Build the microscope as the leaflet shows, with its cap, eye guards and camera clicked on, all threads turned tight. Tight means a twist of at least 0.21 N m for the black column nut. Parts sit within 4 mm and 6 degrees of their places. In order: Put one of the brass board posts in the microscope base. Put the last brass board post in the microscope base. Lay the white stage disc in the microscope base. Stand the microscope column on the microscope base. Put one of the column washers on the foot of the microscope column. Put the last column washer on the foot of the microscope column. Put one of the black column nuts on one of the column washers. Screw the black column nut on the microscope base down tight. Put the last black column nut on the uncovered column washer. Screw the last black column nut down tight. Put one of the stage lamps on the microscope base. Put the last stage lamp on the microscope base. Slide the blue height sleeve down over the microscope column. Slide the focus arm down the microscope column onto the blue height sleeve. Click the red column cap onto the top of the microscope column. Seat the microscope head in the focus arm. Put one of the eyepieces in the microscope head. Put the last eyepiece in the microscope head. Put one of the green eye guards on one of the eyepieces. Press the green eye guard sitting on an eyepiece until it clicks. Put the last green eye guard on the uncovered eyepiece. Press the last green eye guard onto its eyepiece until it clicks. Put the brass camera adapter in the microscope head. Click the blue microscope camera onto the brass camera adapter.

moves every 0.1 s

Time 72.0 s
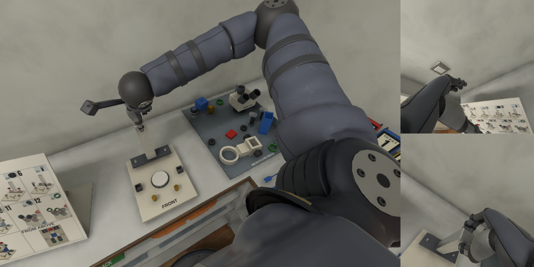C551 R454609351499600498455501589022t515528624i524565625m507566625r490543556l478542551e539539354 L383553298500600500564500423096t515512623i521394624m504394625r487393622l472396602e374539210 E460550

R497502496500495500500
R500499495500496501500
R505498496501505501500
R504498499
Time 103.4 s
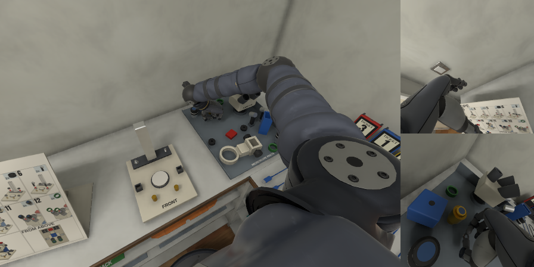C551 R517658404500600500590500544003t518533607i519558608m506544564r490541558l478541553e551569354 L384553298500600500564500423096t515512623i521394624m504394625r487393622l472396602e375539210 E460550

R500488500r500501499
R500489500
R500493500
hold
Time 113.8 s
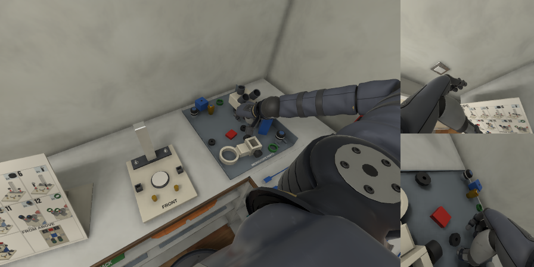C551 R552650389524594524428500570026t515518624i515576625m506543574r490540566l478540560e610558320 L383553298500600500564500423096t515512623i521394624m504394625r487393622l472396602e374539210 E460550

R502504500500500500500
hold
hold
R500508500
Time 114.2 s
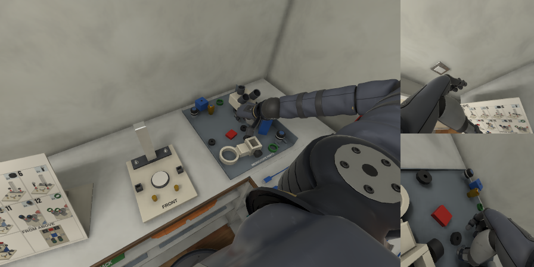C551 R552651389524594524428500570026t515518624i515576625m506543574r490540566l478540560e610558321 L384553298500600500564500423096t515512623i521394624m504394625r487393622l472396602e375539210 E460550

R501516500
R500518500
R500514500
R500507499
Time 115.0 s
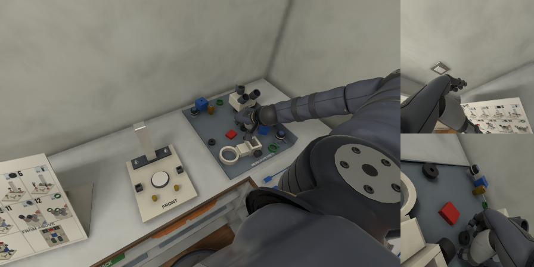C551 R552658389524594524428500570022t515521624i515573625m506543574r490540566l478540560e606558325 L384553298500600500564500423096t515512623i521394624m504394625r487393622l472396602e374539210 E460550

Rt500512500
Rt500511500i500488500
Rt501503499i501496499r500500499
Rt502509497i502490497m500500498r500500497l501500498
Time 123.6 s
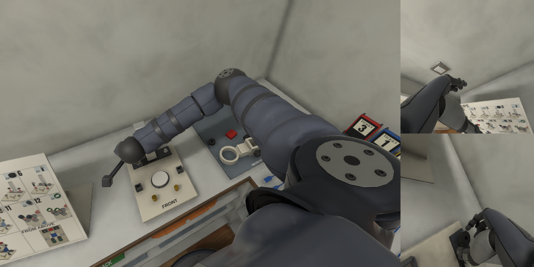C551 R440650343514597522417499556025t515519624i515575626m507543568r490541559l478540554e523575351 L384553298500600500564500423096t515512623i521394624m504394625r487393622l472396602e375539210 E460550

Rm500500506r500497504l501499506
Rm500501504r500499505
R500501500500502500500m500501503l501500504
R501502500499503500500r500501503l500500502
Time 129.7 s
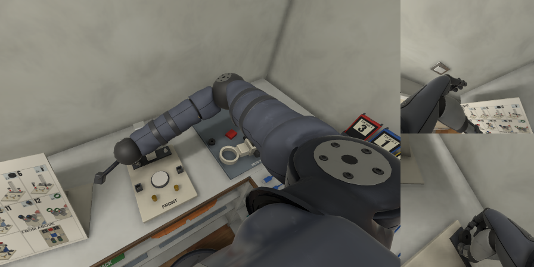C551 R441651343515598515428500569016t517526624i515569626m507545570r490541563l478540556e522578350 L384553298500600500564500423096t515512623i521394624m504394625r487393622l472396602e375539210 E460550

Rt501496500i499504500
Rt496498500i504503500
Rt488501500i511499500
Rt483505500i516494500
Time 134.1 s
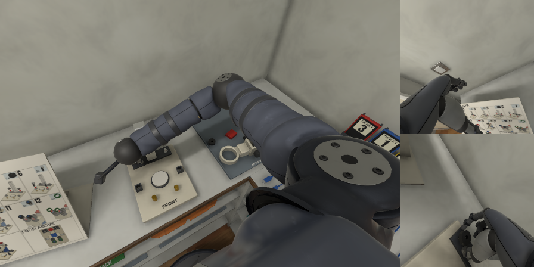C551 R441651343515598515428500569015t502527624i530568626m507545570r490541563l478540556e522578350 L384553298500600500564500423096t515512623i521394624m504394625r487393622l472396602e375539210 E460550

Rt495511500i504490499
Rt506514499i495486497
Rt513517498i490483495
Rt516512499i491486496
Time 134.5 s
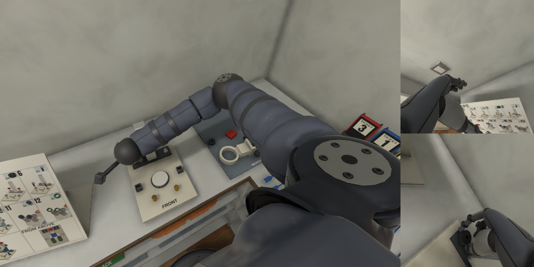C551 R441651343515598515428500569005t500533624i531561626m507545570r490541563l478540556e522578350 L384553298500600500564500423096t515512623i521394624m504394625r487393622l472396602e375539210 E460550

Rt516511498
Rt515512497i492486494
Rt514514496i492485494
Rt513515495i492484493
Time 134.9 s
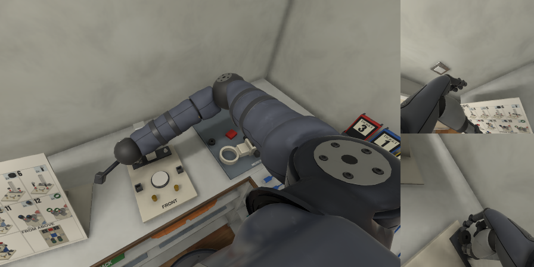C551 R441651343515598515428500569010t507529625i526565626m507545570r490541563l478540556e522578350 L384553298500600500564500423096t515512623i521394624m504394625r487393622l472396602e375539209 E460550

Rt513517494i493484493
Rt513518493i494483493
Ri495482494
Rt510519493
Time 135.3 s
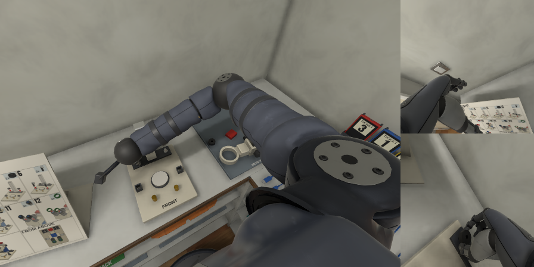C551 R441651343515598515428500569013t515528624i517568626m507545570r490541563l478540556e522578350 L384553298500600500564500423096t515512623i521394624m504394625r487393622l472396602e375539210 E460550

Rt503499500i496500500
Rt502496500i498502500
Rt501495500i498504499
Rt497497500i502503500
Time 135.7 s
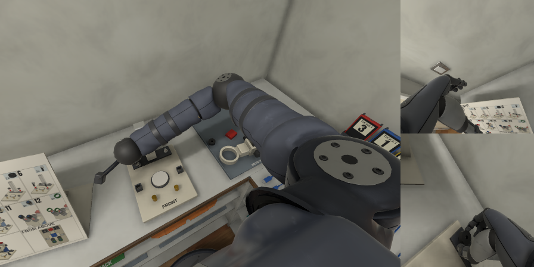C551 R441651343515598515428500569019t517524624i514571626m507545570r490541563l478540556e522578350 L384553298500600500564500423096t515512623i521394624m504394625r487393622l472396602e375539210 E460550

Rt490500500i510500500
Rt484504500i516495500
Rt484508500i516492500
Rt491509500i508491499
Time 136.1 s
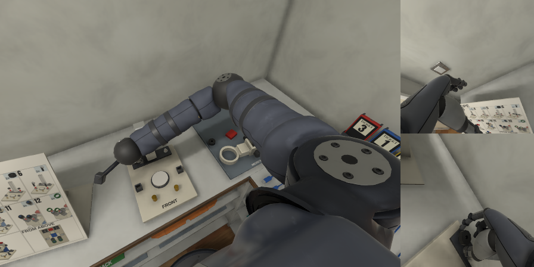C551 R441651343515598515428500569012t499528624i533566626m507545570r490541563l478540556e522578350 L384553298500600500564500423096t515512623i521394624m504394625r487393622l472396602e375539210 E460550

Rt502513499i498488498
Rt511516498i491484496
Rt513517497i490483494
Rt515511499i492486496
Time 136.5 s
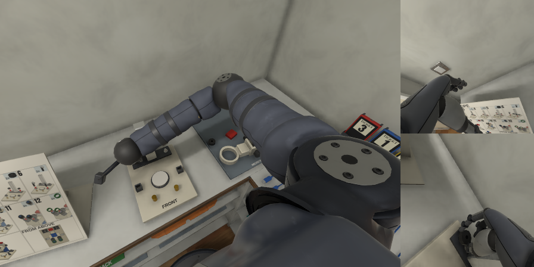C551 R441651343515598515428500569005t500534624i530562626m507545570r490541563l478540556e522578350 L384553298500600500564500423096t515512623i521394624m504394625r487393622l472396602e375539210 E460550

Rt515511498i492486495
Rt516512497i492486494
Rt515514496i492485494
Rt515516494i492484493
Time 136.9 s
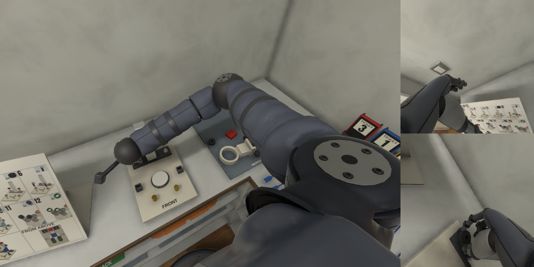C551 R441651343515598515428500569010t506529625i526565626m507545570r490541563l478540556e522578350 L384553298500600500564500423096t515512623i521394624m504394625r487393622l472396602e375539210 E460550

Rt515517494i493483493
Rt514518494i494482494
Rt512519494i496481494
hold
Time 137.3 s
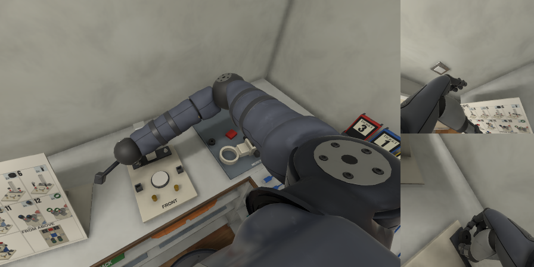C551 R441651343515598515428500569014t515528624i516568626m507545570r490541563l478540556e522578350 L384553298500600500564500423096t515512623i521394624m504394625r487393622l472396602e375539210 E460550

Rt503498499i497501499
Rt502495499i499504499
Rt499496500i500504500
Rt493498500i507502500
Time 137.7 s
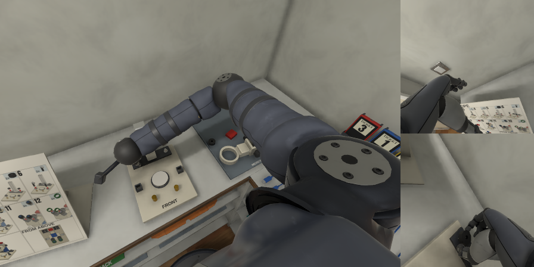C551 R441651343515598515428500569020t517523624i515572626m507545570r490541563l478540556e522578350 L384553298500600500564500423096t515512623i521394624m504394625r487393622l472396602e375539210 E460550

Rt485503500i514498500
Rt483507500i517493500
Rt488509500i512491500
Rt498511500i502489499
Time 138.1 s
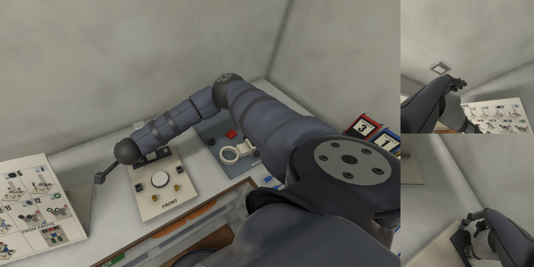C551 R441651343515598515428500569009t499530624i533564626m507545570r490541563l478540556e522578350 L384553298500600500564500423096t515512623i521394624m504394625r487393622l472396602e375539210 E460550

Rt508515499i494486497
Rt513517498i490483495
Rt515512499i491486496
Rt515512498i492486495
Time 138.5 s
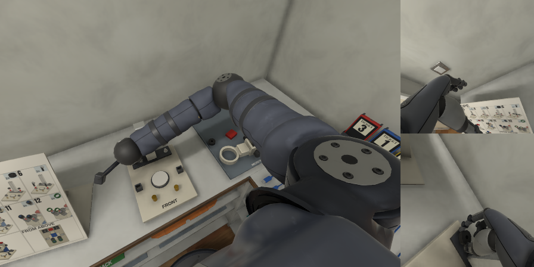C551 R441651343514598515428500569007t502532625i530562626m507545570r490541563l478540556e522578350 L384553298500600500564500423096t515512623i521394624m504394625r487393622l472396602e375539210 E460550

Rt515513497i492486494
Rt514514496i492486494
Rt514516494i491485493
Rt513517494
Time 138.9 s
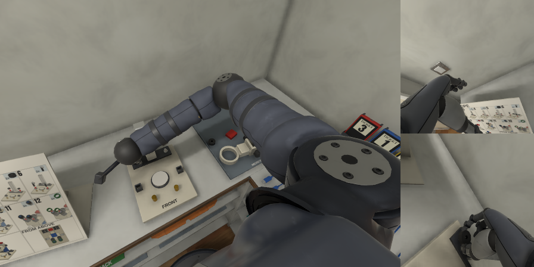C551 R441651343515598515428500569012t509529625i523566626m507545570r490541563l478540556e522578350 L384553298500600500564500423096t515512623i521394624m504394625r487393622l472396602e375539210 E460550

Rt512518493i494482493
Rt511519493i496481494
hold
Rt502499500i497500500
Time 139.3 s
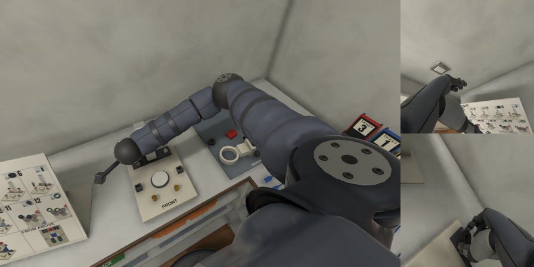C551 R441651343515598515428500569013t518528624i515568626m507545570r490541563l478540556e522578350 L383553298500600500564500423096t515512623i521394624m504394625r487393622l472396602e375539210 E460550

Rt501496500i499503500
Rt500495500i499504499
Rt496497500i504503500
Rt488500500i511500500
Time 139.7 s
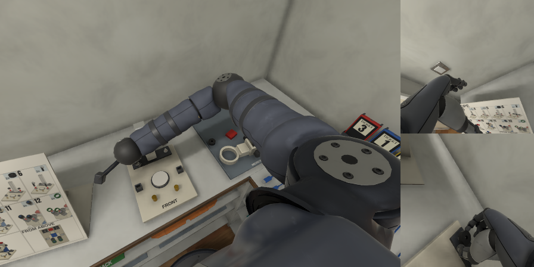C551 R441651343515598515428500569020t515523624i517572626m507545570r490541563l478540556e522578350 L384553298500600500564500423096t515512623i521394624m504394625r487393622l472396602e375539210 E460550

Rt482505500i516494500
Rt484508500i515491500
Rt493510500i506491499
Rt505514499i497488497
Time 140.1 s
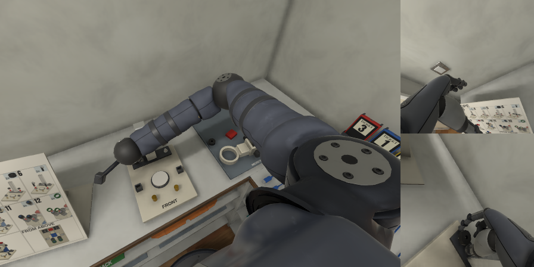C551 R441651343515598515428500569007t498532624i533562626m507545570r490541563l478540556e522578350 L384553298500600500564500423096t515512623i521394624m504394625r487393622l472396602e375539210 E460550

Rt513517498i491484495
Rt516512499
R500500500i492486496
Rt515512497i492486495
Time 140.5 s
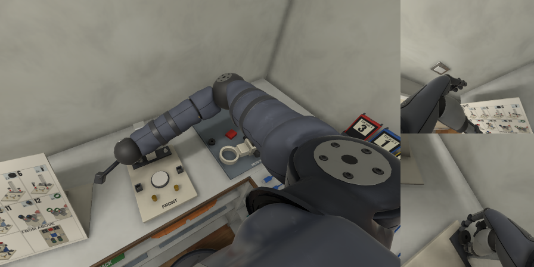C551 R441651344514598516428500569007t502532625i530563626m507545570r490541563l478540556e522578350 L383553298500600500564500423096t515512623i521394624m504394625r487393622l472396602e375539210 E460550

Rt515513496i491485494
Rt515514495i491485494
Rt515516495i492484494
Rt515518494i493483494
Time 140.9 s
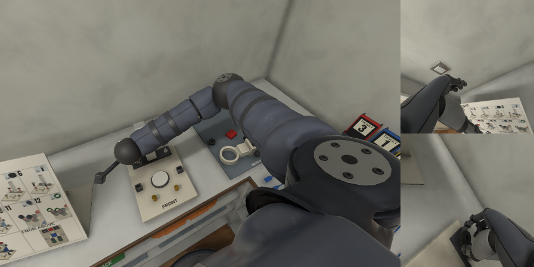C551 R441651344515598515428500569012t508528625i522566626m507545570r490541563l478540556e522578350 L384553298500600500564500423096t515512623i521394624m504394625r487393622l472396602e375539210 E460550

Rt514519494
Ri497481494
Rt505500499i496500499
Rt504497499i497502499
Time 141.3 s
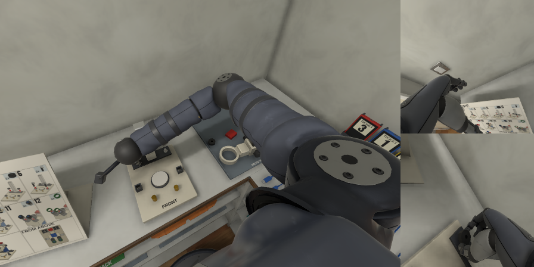C551 R441651344515598515428500569015t515527624i515569626m507545570r490541563l478540556e522578350 L383553298500600500564500423096t515512623i521394624m504394625r487393622l472396602e374539210 E460550

R499500499t503495500i498504500
Rt500497500i502503500
Rt492499500i509501500
Rt485504500i515496500
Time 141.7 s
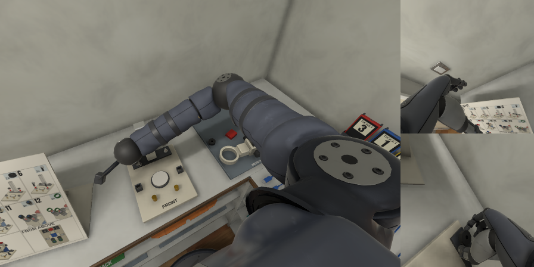C551 R441651343515598515428500569020t511523624i521572626m507545570r490541563l478540556e522578350 L384553298500600500564500423096t515512623i521394624m504394625r487393622l472396602e375539210 E460550

Rt483508500i516492500
Rt489509500i510491500
Rt500512499i500489498
Rt510515498i493485496
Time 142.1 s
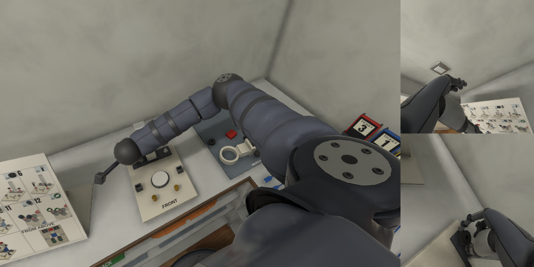C551 R441651343515598515428500569005t499533624i532561625m507545570r490541563l478540556e522578350 L384553298500600500564500423096t515512623i521394624m504394625r487393622l472396602e375539210 E460550

Rt514517497i491483494
Rt516511499i492486496
Ri491487495
Rt515512497i490486494
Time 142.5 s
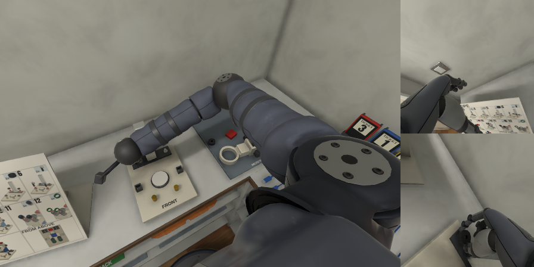C551 R441651344514598515428500569008t504531625i529563626m507545570r490541563l478540556e522578350 L383553298500600500564500423096t515512623i521394624m504394625r487393622l472396602e374539210 E460550

Rt514514496
Rt514515495i492484494
Rt514517494i492484494
Rt514518494
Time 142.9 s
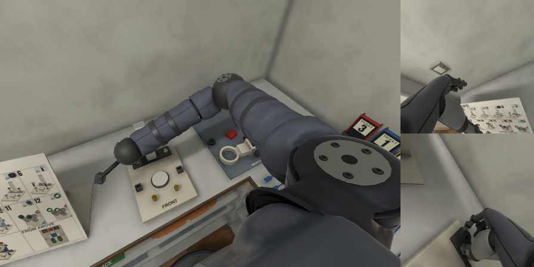C551 R441651343515598515427500569012t511528625i520567626m507545570r490541563l478540556e522578350 L384553298500600500564500423096t515512623i521394624m504394625r487393622l472396602e375539210 E460550

Rt512519493i496482493
hold
Rt504498500i497501500
Rt502495500i498504500
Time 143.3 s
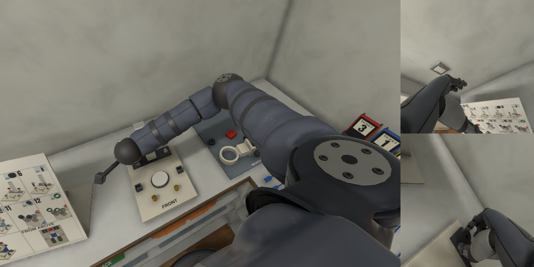C551 R441651343515598515427500569015t517527624i515569626m507545570r490541563l478540556e522578350 L383553298500600500564500423096t515512623i521394624m504394625r487393622l472396602e375539210 E460550

Rt501495500
Rt495497500i505502500
Rt487501500i512498500
Rt482506500i516494500
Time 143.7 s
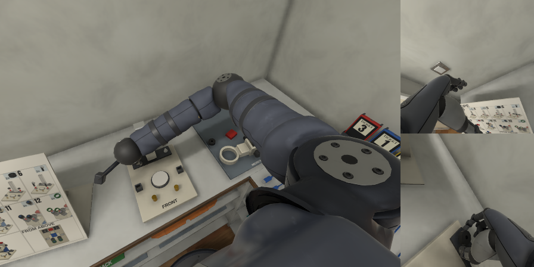C551 R441651343515598515428500569019t508524624i524570626m507545570r490541563l478540556e522578350 L384553298500600500564500423096t515512623i521394624m504394625r487393622l472396602e375539210 E460550

Rt485509500i514492500
Rt496511500i505491499
Rt507514499i496486497
Rt513517497i490483494
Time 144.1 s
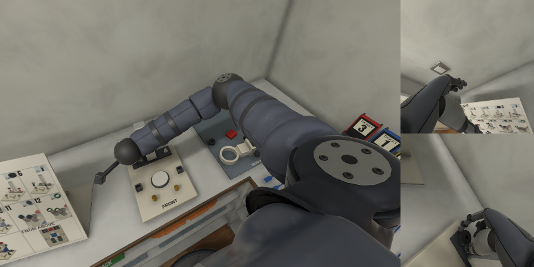C551 R441651343515598515428500569005t500533625i532561626m507545570r490541563l478540556e522578350 L384553298500600500564500423096t515512623i521394624m504394625r487393622l472396602e375539210 E460550

Rt516512498i491486495
R500500500
Rt515512498i492486495
Rt515513496i492485494
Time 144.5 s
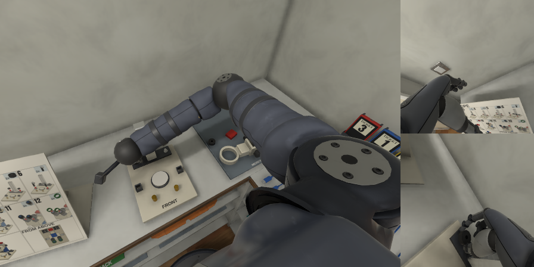C551 R441651343515598515428500569008t503531625i529563626m507545570r490541563l478540556e522578350 L384553298500600500564500423096t515512623i521394624m504394625r487393622l472396602e375539210 E460550

Rt515515495i491485493
Rt515516494i491484493
Rt514517494
Rt513519494i495482494
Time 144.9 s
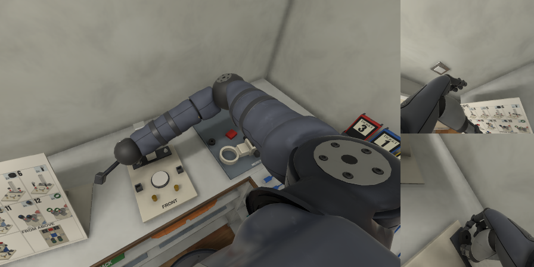C551 R441652343515598515428500569013t511528624i519567626m507545570r490541563l478540556e522578350 L384553298500600500564500423096t515512623i521394624m504394625r487393622l472396602e375539210 E460550

Rt512520493
Rt506500500i496500500
Rt503497500i498502500
Rt502495500i499504500
